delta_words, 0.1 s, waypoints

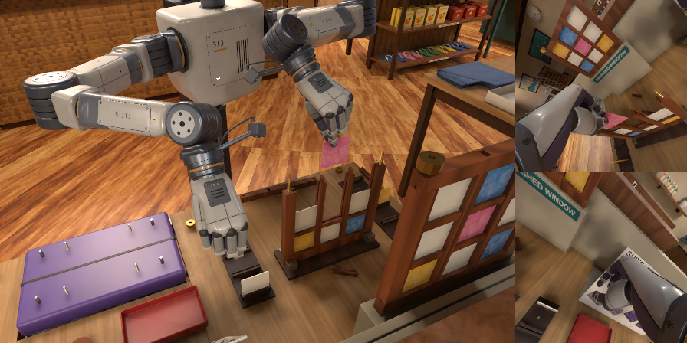R -55 477 416, 0 100 1, 38 0 -92, 3, tips 15 34 124, 16 59 125, 7 43 74, -10 40 66, -21 39 59. L 141 394 625, 28 96 0, -49 14 86, 0, tips 14 -40 124, 17 -52 126, 7 -45 63, -10 -43 56, -22 -42 51. Base. Camera 719, -2 60 80, 100 3 0

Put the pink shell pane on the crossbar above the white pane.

R right 1 up 1 away 1 open 1t500501500i499499500m500500500r500500498l500500500 L right 4 up 2 near 17 tipaway 0t501488496i502512495m500501501r500500500l501500500 B500500500
